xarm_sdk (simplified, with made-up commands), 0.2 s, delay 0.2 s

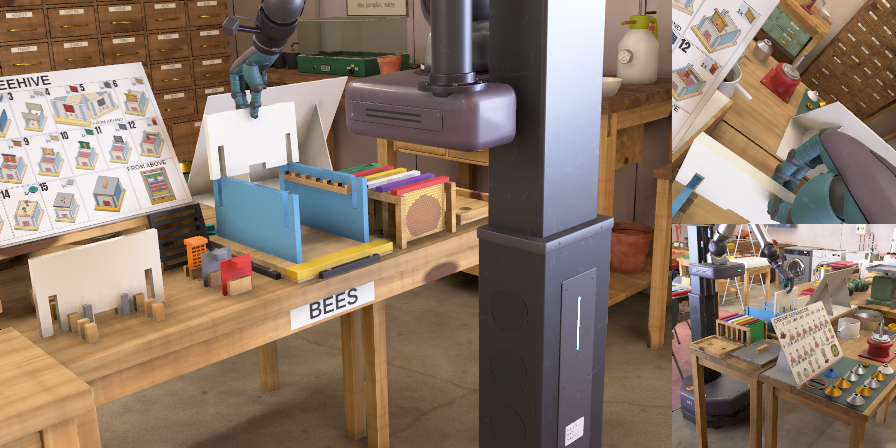R 579 37 263, 0 0 -100, 100 0 0, 7, tips 15 32 124, 23 54 126, 7 54 126, -10 43 56, -22 41 51. Base. Camera -789 969 501, 74 -62 -28, -65 -76 -5
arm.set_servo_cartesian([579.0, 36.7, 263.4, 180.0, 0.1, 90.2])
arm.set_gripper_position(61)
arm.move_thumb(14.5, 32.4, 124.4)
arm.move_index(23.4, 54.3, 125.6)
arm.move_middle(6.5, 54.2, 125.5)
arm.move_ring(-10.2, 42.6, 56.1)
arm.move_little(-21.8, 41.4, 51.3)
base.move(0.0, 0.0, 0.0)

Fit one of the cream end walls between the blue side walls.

arm.set_servo_cartesian([579.9, 36.3, 245.3, 178.3, -0.3, 90.2])
arm.set_gripper_position(0)
arm.move_thumb(15.1, 50.4, 118.4)
arm.move_index(21.9, 46.5, 122.6)
arm.move_middle(5.3, 45.3, 121.6)
arm.move_ring(-10.3, 42.8, 55.7)
arm.move_little(-21.1, 40.5, 52.1)
base.move(0.0, 0.1, 0.0)
